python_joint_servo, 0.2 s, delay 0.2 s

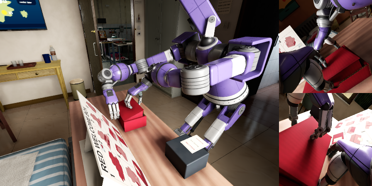R joints 96 27 -57 57 94 -78 -68, 612 -122 811, 1 0 -100, 3 100 0, 84, tips 15 -3 125, 21 96 125, 4 96 125, -13 97 122. L joints 117 10 -100 107 39 -87 100, 507 -87 854, 12 -1 -99, -99 4 -12, 45, tips 15 -15 125, 21 -74 125, 4 -76 124, -12 -71 122. Torso joints 351. Base. Camera 762 561 1254, -37 -82 -43, -91 42 -2
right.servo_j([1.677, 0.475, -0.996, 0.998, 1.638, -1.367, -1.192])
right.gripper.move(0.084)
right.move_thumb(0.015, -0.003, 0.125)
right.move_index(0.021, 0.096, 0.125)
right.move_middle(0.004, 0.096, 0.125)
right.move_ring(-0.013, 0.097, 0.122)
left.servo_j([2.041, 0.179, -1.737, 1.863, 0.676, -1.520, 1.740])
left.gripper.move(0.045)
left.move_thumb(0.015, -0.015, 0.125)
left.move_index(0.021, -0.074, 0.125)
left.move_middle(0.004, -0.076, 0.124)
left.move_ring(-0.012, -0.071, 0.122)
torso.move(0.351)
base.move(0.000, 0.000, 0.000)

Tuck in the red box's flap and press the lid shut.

right.servo_j([1.678, 0.472, -0.996, 0.993, 1.641, -1.371, -1.200])
right.move_thumb(0.015, -0.003, 0.124)
right.move_index(0.023, 0.098, 0.125)
right.move_middle(0.004, 0.097, 0.125)
right.move_ring(-0.013, 0.096, 0.122)
left.servo_j([2.030, 0.181, -1.708, 1.801, 0.770, -1.484, 1.669])
left.gripper.move(0.030)
left.move_thumb(0.015, -0.028, 0.123)
left.move_index(0.021, -0.069, 0.124)
left.move_middle(0.004, -0.073, 0.124)
